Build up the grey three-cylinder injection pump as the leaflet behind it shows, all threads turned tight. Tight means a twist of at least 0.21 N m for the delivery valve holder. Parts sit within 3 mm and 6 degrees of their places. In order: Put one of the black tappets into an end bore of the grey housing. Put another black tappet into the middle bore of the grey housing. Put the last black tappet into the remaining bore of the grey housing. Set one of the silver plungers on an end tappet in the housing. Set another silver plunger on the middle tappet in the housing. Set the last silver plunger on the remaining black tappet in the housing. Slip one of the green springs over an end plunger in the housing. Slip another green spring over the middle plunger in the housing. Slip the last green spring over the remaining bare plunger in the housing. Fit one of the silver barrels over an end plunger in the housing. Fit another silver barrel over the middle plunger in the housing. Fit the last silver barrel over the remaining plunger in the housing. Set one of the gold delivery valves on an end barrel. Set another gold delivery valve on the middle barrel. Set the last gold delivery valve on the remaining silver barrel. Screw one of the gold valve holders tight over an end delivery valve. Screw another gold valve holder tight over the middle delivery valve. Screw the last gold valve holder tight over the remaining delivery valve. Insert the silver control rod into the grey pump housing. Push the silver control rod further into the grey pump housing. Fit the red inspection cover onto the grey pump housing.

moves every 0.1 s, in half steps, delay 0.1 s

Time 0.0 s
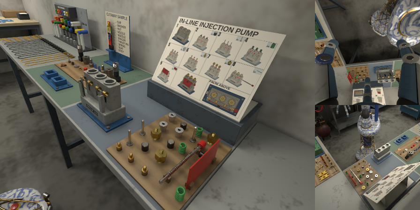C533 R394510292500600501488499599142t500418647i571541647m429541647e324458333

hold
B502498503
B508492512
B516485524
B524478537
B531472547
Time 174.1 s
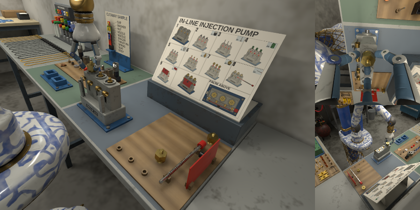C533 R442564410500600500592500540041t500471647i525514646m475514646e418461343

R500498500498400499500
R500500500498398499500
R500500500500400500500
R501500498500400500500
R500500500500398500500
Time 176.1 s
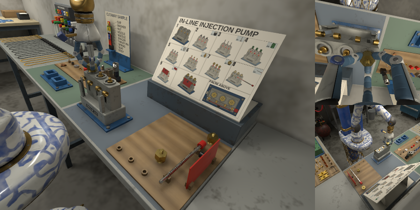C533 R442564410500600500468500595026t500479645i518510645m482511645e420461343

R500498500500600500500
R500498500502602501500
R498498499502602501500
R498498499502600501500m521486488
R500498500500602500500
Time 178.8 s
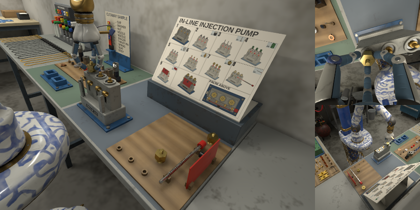C533 R442564410500600500508500400037t500473646i523513646m477513646e414461345

R500498500498400499500
R501500498500398500500m499500500
R501500498500398500500m499500500
R500500500500400500500
R499500502500400500500
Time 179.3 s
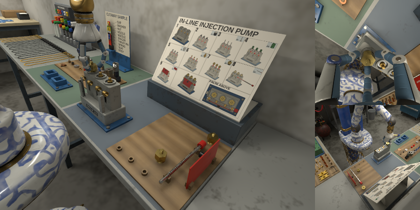C533 R442564410500600500586500449041t500471647i525514647m476514646e416461344

R502500501500400500500
R501498498500400500500
R500498500500398500500
R500500500498398499500
R500500500498400499500
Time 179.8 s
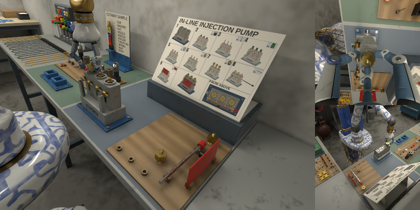C533 R442564410500600500591500542042t500471647i525514647m475514646e417461343

R500500500500398500500
R500500500500400500500
R500500500500400500500
R500498500498400499500
R500498500498400499500
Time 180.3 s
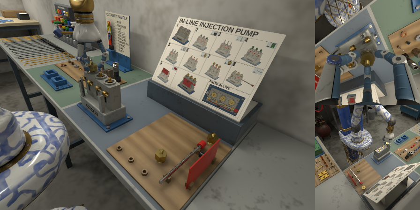C533 R442564410500600500517500599042t500471647i525514647m475514646e419461343

R502500501500400500500
R501500498500398500500t500504500i497498500m503499500
R501500498500400500500t500506500i495498500m504498500
R500500500500408500500t500506500i495498500m504498500
R500500500501446498500i496498500m504497500
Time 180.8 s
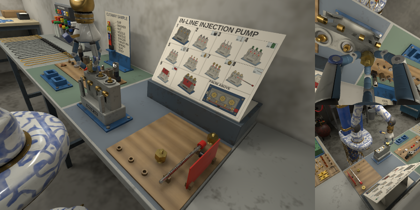C533 R442564410500600500429500570036t500475647i523513647m477513646e421461342

R500500500501482498500t500504498i496497498m504497498
Rt500509496i490494495m510494495
Rt500507497i492495496m508496496
R500498500500510500500t500508497i492495496m508495496
R500498500500546500500t500509497i490494496m510494496
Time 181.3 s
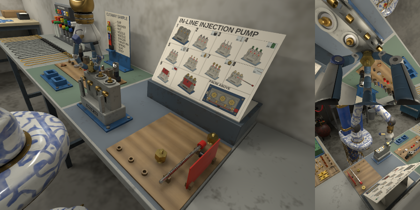C533 R442564410500600500414500551028t500478646i518511646m481511646e421461342

R500498500499582502500t500509496i489494495
R500498500499596502500t500509496i488494495m511493495
R500498500502598501500t500510496i487493494m512492494
R498498499502598501500t500511495i486493493
R500498500500598500500m513491493
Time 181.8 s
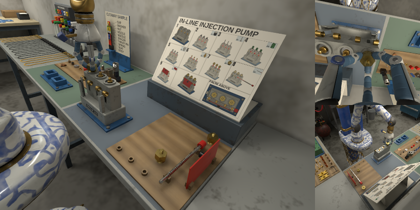C533 R442564410500600500468500595027t500479646i518510646m481512646e420461343

R500498500500598500500m512491494
R500498500502596501500t500510496
R500498500502598501500i487493494m512492494
R500498500500598500500
R500498500500598500500
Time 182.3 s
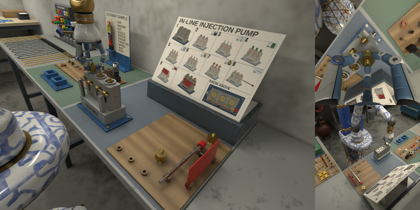C533 R442564410500600500557500582027t500479646i518511646m481511646e419461343

R500498500502598501500
R499498497502598501500
R499498497500596500500i488494494m511492494
R500498500500584500500i487494494
R500498500502574501500t500509496
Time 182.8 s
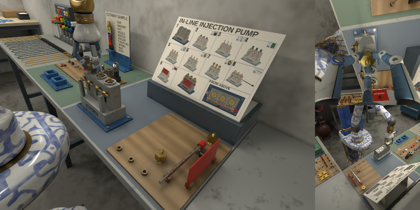C533 R442564410500600500600500503027t500479646i519511646m482512646e417461344

R499498497502568501500t500507497i489495495m508492496
R498498499500566500500t500506498i492496496m506494497e489500503
R498498499500568500500i491496496m506493497
R498498499500568500500t500508497i488496495m508492496
R501498498500568500500t500509496i486495494m509490495
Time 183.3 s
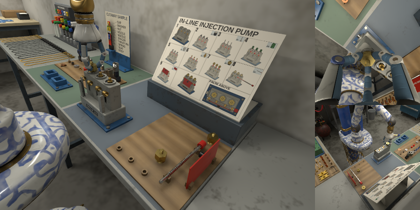C533 R442564410500600500580500440028t500479646i520510646m482513646e416461344

R500498500500568500500
R500498500500570500500i486497494m507490495
R500498500502570501500t500508496
R500498500502570501500i485499495m505489496
R501498498500562500500
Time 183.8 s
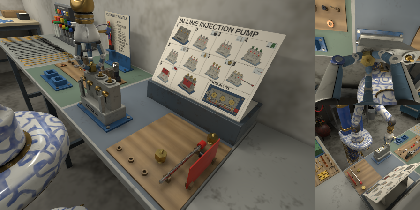C533 R442564410500600500528500404028t500479646i521508646m484514645e415461345

R501500498500538500500t500511496i481501493m506485495
Rt500512495i478501492m507484494
R501498498i477502491m507482493
Ri477503491m506482493
Rt501512495i477504491
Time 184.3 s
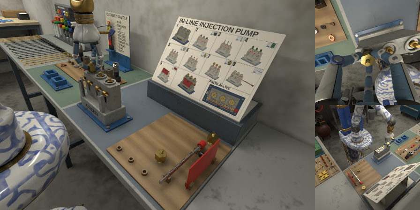C533 R442564410500600500499500400028t500478646i522506646m484514645e414461345

Rt501512495m505481493
hold
hold
Rt501509497i484502495m505487496
Rt500503499i495501499m501496499
Rt500499500i501500500m499500500
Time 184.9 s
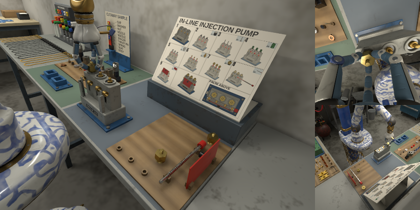C533 R442564410500600500500500400028t500478646i521507646m483514645e414461345

Rt500499500i501501500m499501500
Rt500498500i501502500m498501500
R500500500i501502500m498501500
R500500500500502500500t500497500i502503500m497501500
Rt500497499
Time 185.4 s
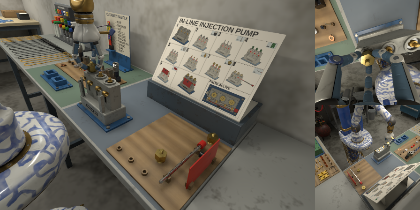C533 R442564410500600500498500400034t500475647i524508646m481515646e414461345

hold
Rt500499500i500503500m497499501
Ri500503500m497499501
Ri500503500m497499501
Rt500499500i500502500
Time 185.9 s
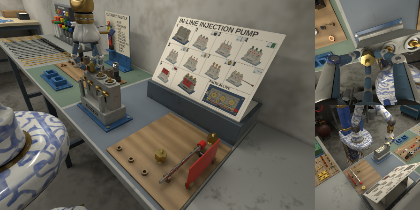C533 R442564410500600500498500400040t500472646i525513647m477515647e414461345

Ri500502500m498500500
hold
R500492500
R501460498
R507432490500494500500
R529434467498474499500
R553454445498456499500
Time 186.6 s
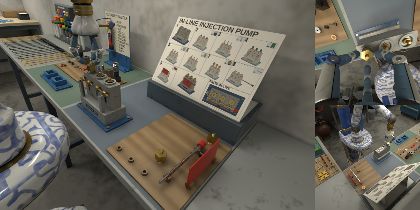C533 R443556409500600501500501400042t500471646i525514647m475515647e414460340

R566478428498444499500
R571494421498440499500
R572502422498436499500
R572510424498434499500
R567526427498436499500
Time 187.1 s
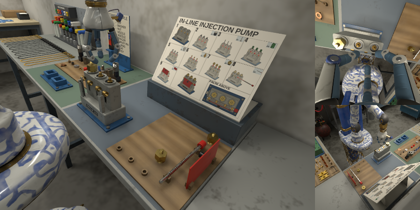C533 R461550391500600500549500413043t500471646i525514647m475515647e416458329

R566542428498436499500
R563554432498434499500
R560558435498434499500
R560556435500436500500
R560556435501436498500
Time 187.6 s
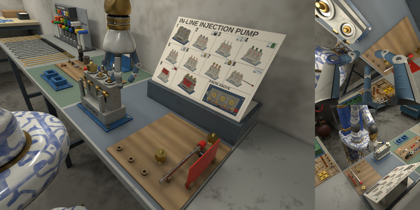C533 R479562372499600500591501457043t500471646i525514647m475515647e421459331

R560556435499436497500
R560558435499436497500
R562558436499436497500
R560556435498436499500
R560556435500436500500
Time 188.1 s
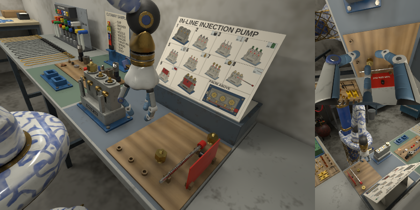C533 R496578354500600500599500516043t500471646i525514647m475515647e434463340

R559554439501438498500
R547542450501450498500
R532528464499464497500
R516514482499482497500
R506506495500494500500
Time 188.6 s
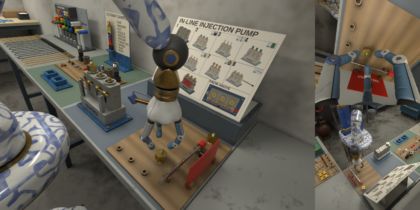C533 R510591339499600500579500562043t500471646i525514647m475515647e452471339

R502500501500498500500
hold
hold
hold
hold
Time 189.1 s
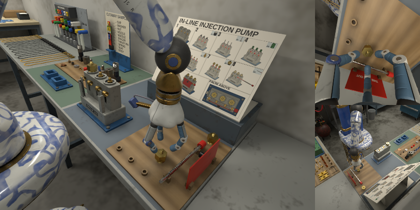C533 R510592338500600500577500564043t500471646i525514647m475515647e453471339

R498520499
R497540501500502500500
R499544502
R499538502
R500524500
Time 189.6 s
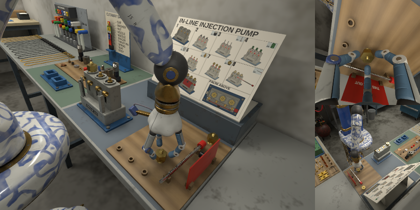C533 R510600338499600500577501563043t500471646i525514647m475515647e457474340

hold
hold
Rt500502500i498499500m502498500
Rt500504500i496498500m504497500
Rt500504500i496498500m504497500
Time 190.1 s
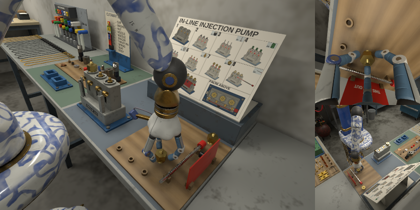C533 R510602338500600500577500563040t500472646i524514647m476514647e459475340

Rt500504500i496498500m504498500
Rt500504500i496498500m505498500
Rt500504500i496498500m504498500
Rt500503499i495497498m505497498
Rt500511495i485491492m515491492
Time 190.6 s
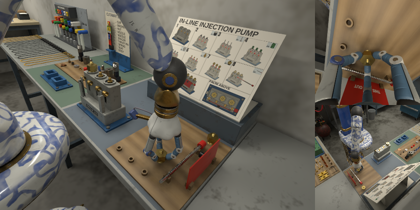C533 R510602338500600500577500563029t500477647i520512647m481511647e458475340

Rt500519491i476486485m524486485
Rt500518491i477487486
Rt500518491
Ri477487486
Rt500518491m524486485
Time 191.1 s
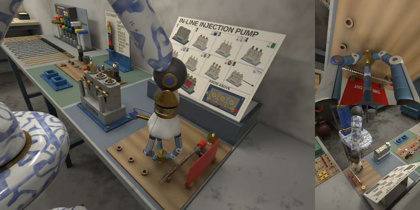C533 R510602338500600500577500563026t500479646i518511646m482510646e459475340

R497494501500498500500t500519491i476486485
R492466506500488500500
R485438516500474500500
R469432532500450500500
R458436548500426500500
R452438554500414500500
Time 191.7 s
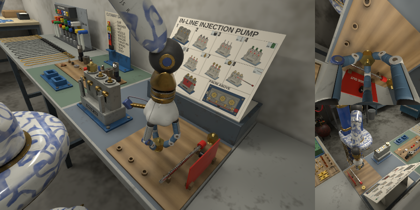C533 R506591342500600500562500579026t500479646i518511646m482510646e450469338

R450440554500412500500
R450440554497414501500
R451440556497414501500
R452442554499414502500
R450440554501414503500
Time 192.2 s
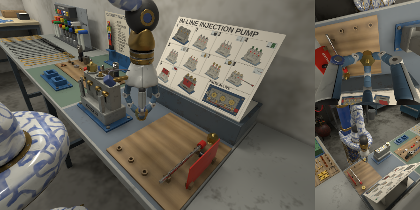C533 R493574357500600499483501599026t500479646i518511646m482510646e433461332

R452440554500414500500
R451442556500414500500
R449446555499414502500
R449452557499414502500
R447460561499414502500
